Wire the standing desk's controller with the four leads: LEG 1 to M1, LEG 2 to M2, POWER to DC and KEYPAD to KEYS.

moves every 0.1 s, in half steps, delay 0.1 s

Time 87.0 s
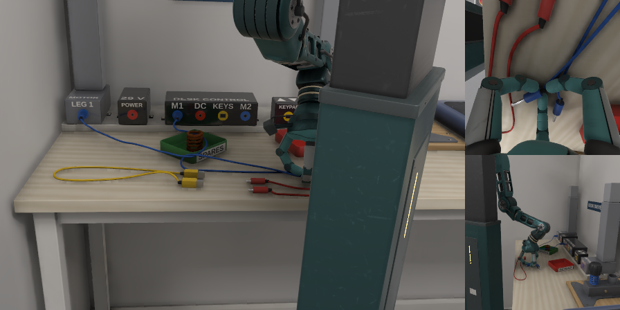C522 R542603472500600500511500599015t500484635i513507634m487508634e515517437

hold
hold
hold
hold
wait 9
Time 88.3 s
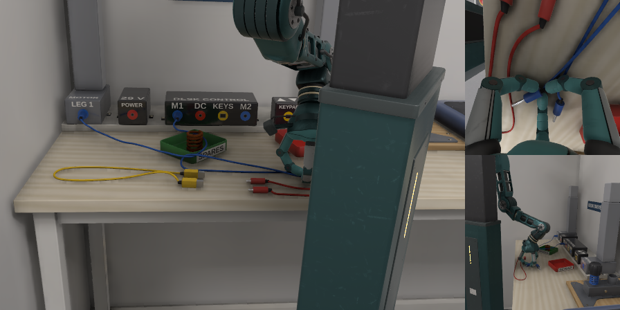C522 R542603472500600500511500599014t500484635i512507633m487508634e515517437

hold
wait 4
R499482502
R499462504502496499500
R493458508509476497500t500507497i495497497m509495495
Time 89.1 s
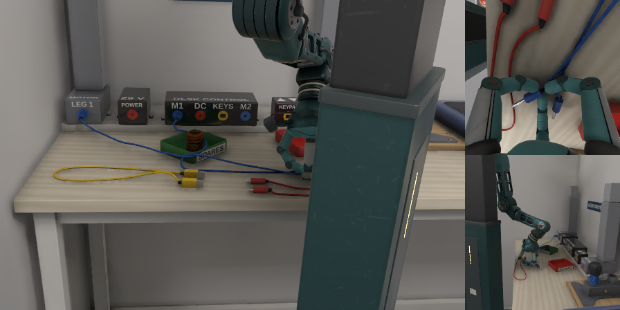C522 R542599472500600501510499599013t500484635i511506633m487508634e514517435

R487460517518454495500
R481460528516436494500
R477460537509426490500
R471468548503422490500t500508495i495497496m510494494
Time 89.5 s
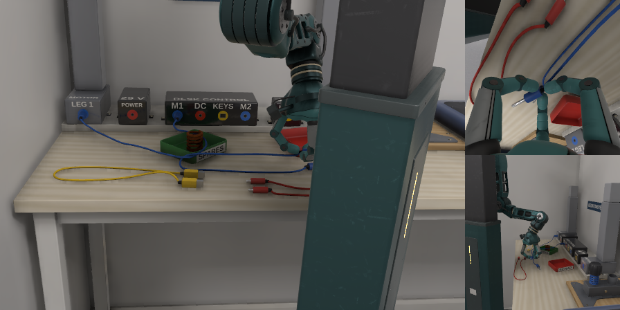C522 R538590478502599512466490593013t500484636i511506633m487508635e509518427

R467478555498422491500
R465488561496422493500
R465494561494422492500
R463498562492422493500
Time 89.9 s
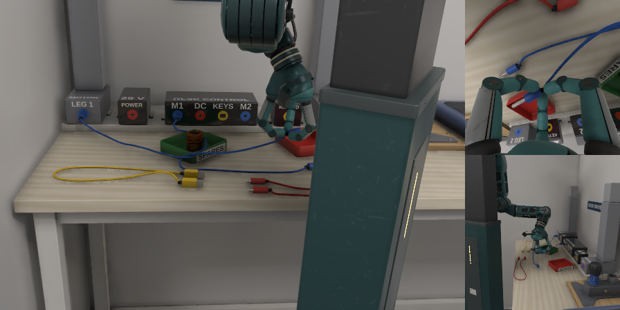C522 R530586491502600510418496557012t500484636i510506632m487508636e509518430

R463500562491422495500
R463502562491422495500
R463506562490420497500
R463510560492420500500
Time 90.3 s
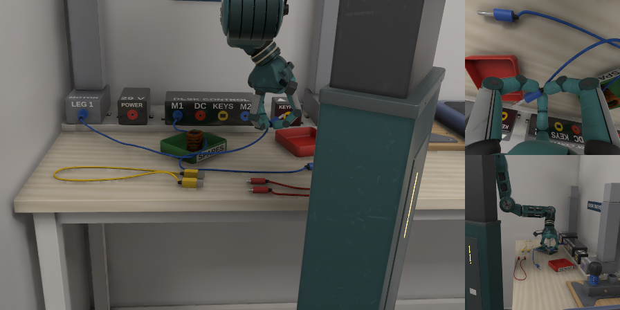C522 R522587504502600502400502501012t500484636i510506632m487508636e508517438

R466516559494424500500
R470520552493432502500
R475522541493444502500
R484520527495460503500
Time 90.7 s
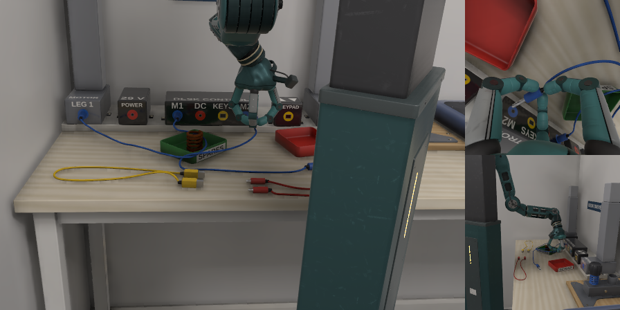C522 R515591515501600497413499451012t500484636i510506632m487508636e507516445

R491514518495474503500
R496508507498488501500t500507497i497498499m509495495
Rt500506497i498499500m507496496
R501500498
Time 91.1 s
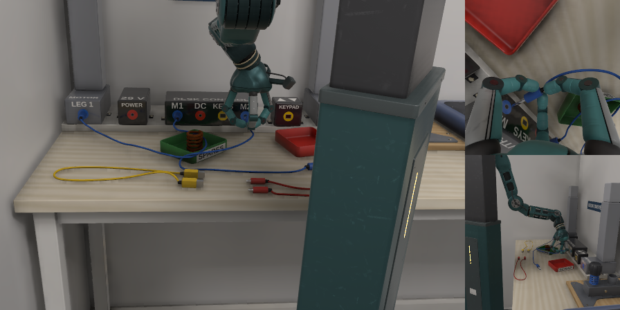C522 R514593518501600494420497441012t500484637i510506633m486508636e506515448

Rm508495495
R499500502
R500500508494504498500
R499500516490506499500
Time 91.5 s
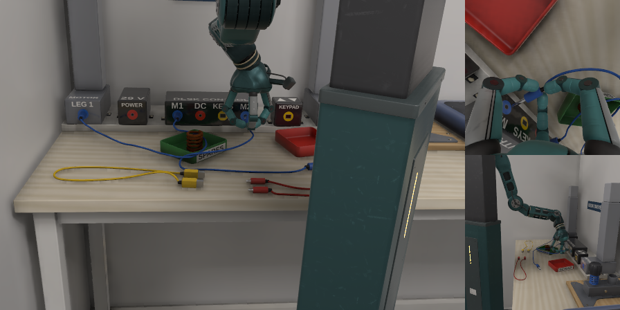C522 R514593518501600493419497442012t500484637i510506633m486508636e506514450

R498498522492504500500
R498498520
R497498516
R499500512
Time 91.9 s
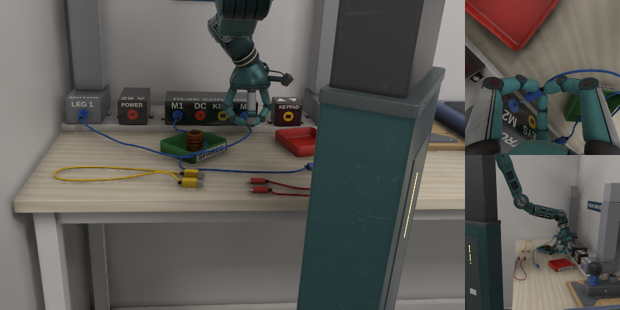C522 R514593522501599489418495443012t500484637i510506633m486508636e505512457

R500500508
hold
hold
R499500502508500500500
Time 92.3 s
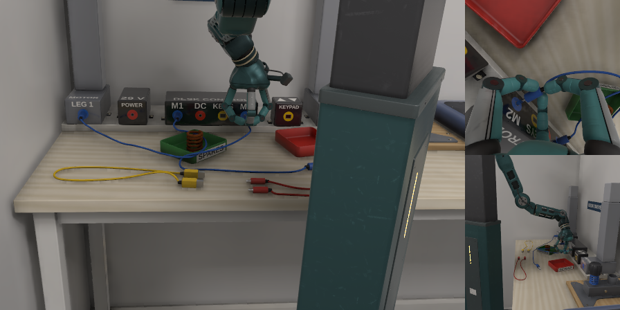C522 R514593523501599489418495443013t500484637i510506633m486508636e505511458

R499500504516500501500
R499500504520500502500
R499500504520500502500t500507496i496498498m509495494
R500500506520500502500t500508495m510494493
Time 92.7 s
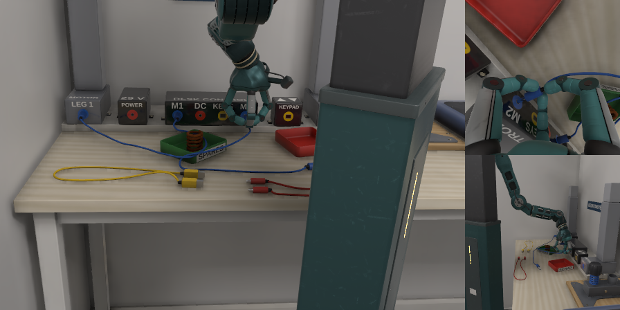C522 R513593524500600502418501443013t500484637i510506633m486508637e506514451

R500500508520500502500t500509494i494497497m511494492
R500498508522500502500m512493492
R497498510522500502500t500509494
R499498512520500502500
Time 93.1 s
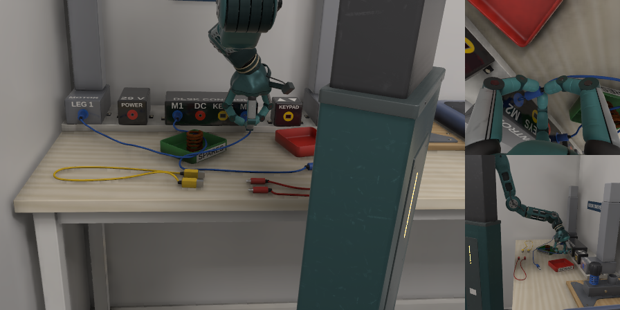C522 R514594524499599517418508444012t500485637i511506633m487508637e507516443

R499498512520500502500
R499496512514500502500
hold
R498496514
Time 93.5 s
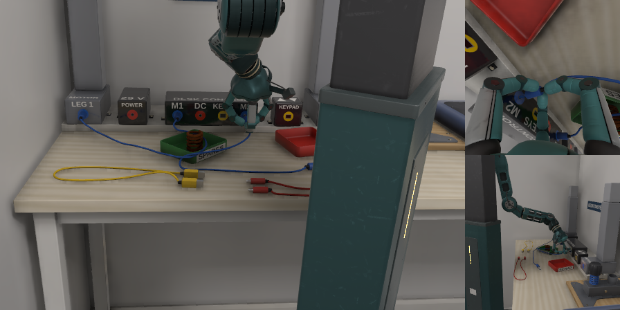C522 R514594524498597525417512445012t500485637i511506633m486508638e507517439

hold
Rt500511492i491495495m515492488
R497496518t500517487i484491488m522487480
R498496522t500521483i479488482m526485473
R496496526
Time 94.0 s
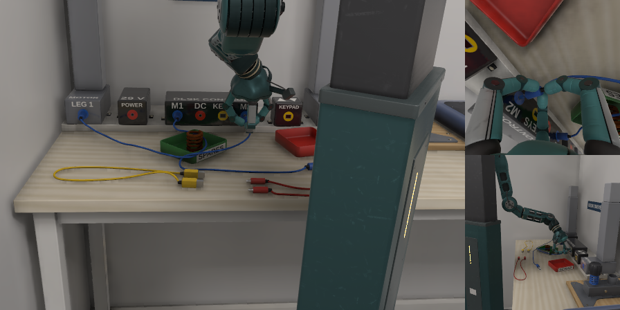C522 R514594524498597525417512445012t500485637i511506632m487508637e507517440

R497494532t500521483m526485473
R496494536
R496492541
R495492544
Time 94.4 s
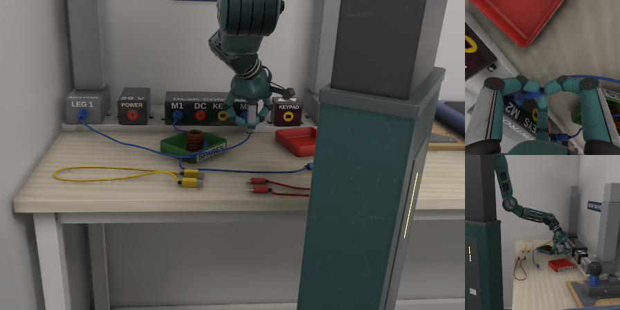C522 R514594525498597524417512445012t500486637i511506632m487508637e507516441

R496490549
R494490555
R493490558
R501506511498500499500
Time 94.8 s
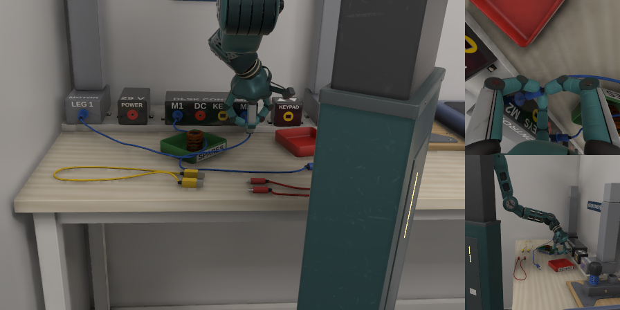C522 R514594525499597523417512445012t500486636i511507632m487507637e507516443

hold
hold
hold
R499504512
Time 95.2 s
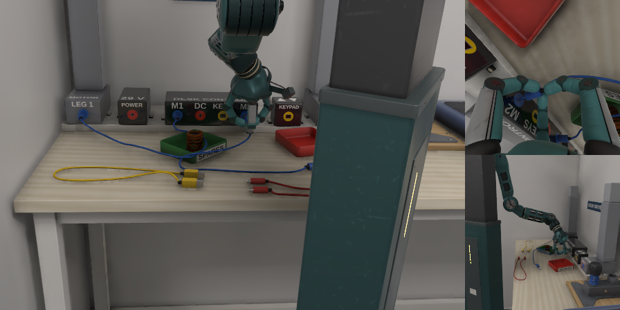C522 R514595524499597522418512444011t500486636i510506632m487508637e507516441

hold
hold
R500504515t500522482i478487481m527484471
R501502519498498501500
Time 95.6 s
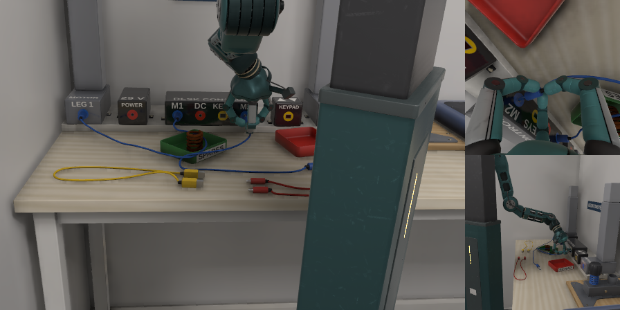C522 R514595524499598522418512445011t500486636i510506632m487508637e507516441

R501502523
R500504529502498501500
R499504533506500502500
R497504537508502502500
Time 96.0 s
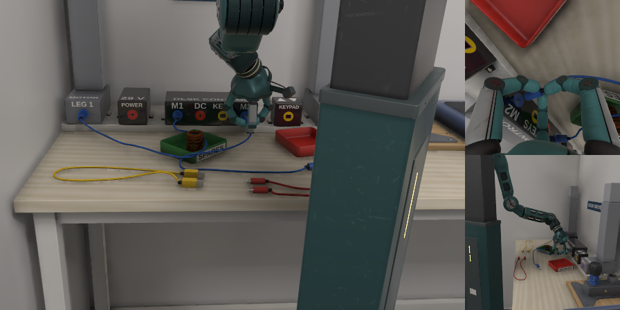C522 R514595524498598522418511444011t500486636i511506632m487507637e507516442

R496504543506504502500
R495502546502504501500
R495500551498504499500
R494498555498502501500
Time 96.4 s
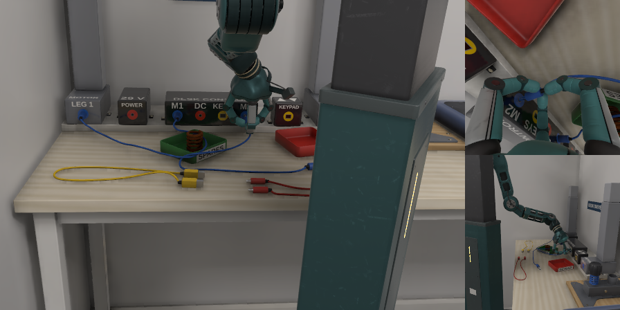C522 R514595525500598521417511446011t500486636i511506631m487508636e507516444

R501506511500500500500
R501508511502500501500
hold
hold
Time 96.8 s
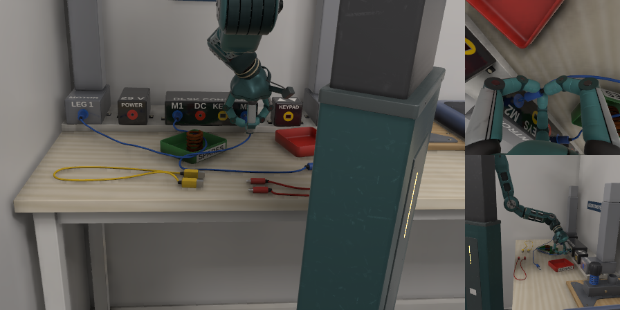C522 R514595524500598520417511445011t500486636i510506631m487508636e507516442

hold
hold
R500504513
R499502510t500519486i481489486m525486477
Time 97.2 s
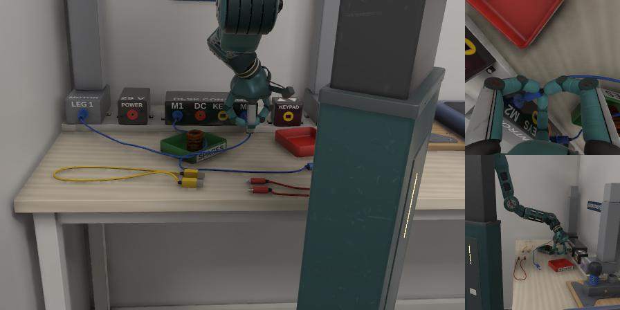C522 R514595524500598520417511445011t500486636i510506631m487508636e507516443

R499498510t500516489i485491490m521488482
R499496510t500514491i487493492m519489485
R499496510t500512491i489494493m517490486
R499496510t500512492i490494494m516491487
